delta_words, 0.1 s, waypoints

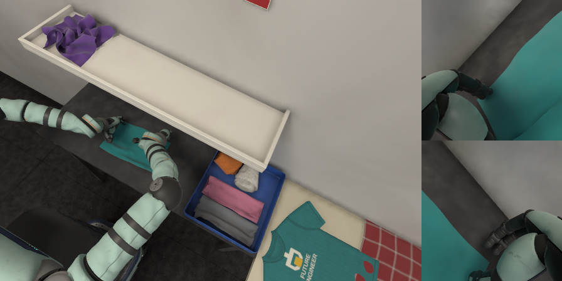R -104 946 463, 0 100 0, 41 0 91, 33, tips 13 16 105, 18 62 106, 4 62 105. L -324 961 515, 0 100 -1, -39 -1 -92, 81, tips 13 11 103, 18 -86 105, 4 -91 105. Base. Camera 1776, 10 89 45, 99 -12 0

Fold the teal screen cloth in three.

R right 0 open 1t500500500i500500500m500501500 L up 7 tipaway 0 close 3t500492502i500501500m500503500 B500501500
